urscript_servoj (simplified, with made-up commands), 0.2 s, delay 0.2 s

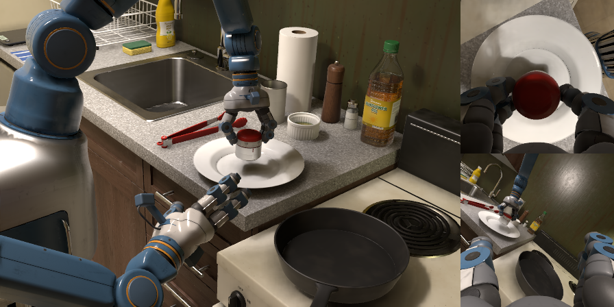R joints 11 95 42 74 32 61 -77, 403 230 180, -42 89 18, 78 26 57, 115, tips 0 -72 116, 15 71 117, -15 71 117. L joints 75 28 -16 108 40 39 -54, 117 578 92, 30 -13 -95, -39 -92 1, 52, tips 0 38 115, 16 -36 117, -15 -37 117. Torso joints 336. Camera 1041 -255 683, -68 57 -46, 63 77 3
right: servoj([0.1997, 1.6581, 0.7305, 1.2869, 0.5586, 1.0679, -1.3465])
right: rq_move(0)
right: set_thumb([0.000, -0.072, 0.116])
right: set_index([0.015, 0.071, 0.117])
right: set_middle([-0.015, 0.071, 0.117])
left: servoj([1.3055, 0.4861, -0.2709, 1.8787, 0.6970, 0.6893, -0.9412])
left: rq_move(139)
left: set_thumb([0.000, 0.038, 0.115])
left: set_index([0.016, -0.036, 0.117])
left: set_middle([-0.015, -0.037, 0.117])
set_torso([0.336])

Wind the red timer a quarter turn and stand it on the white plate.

right: servoj([0.1990, 1.6587, 0.7305, 1.2859, 0.5586, 1.0680, -1.3463])
right: rq_move(1)
right: set_thumb([0.000, -0.072, 0.115])
right: set_middle([-0.015, 0.070, 0.117])
left: servoj([1.3114, 0.4993, -0.2663, 1.8711, 0.7050, 0.6861, -0.9494])
left: rq_move(171)
left: set_thumb([0.000, 0.014, 0.106])
left: set_index([0.013, -0.015, 0.110])
left: set_middle([-0.010, -0.015, 0.108])
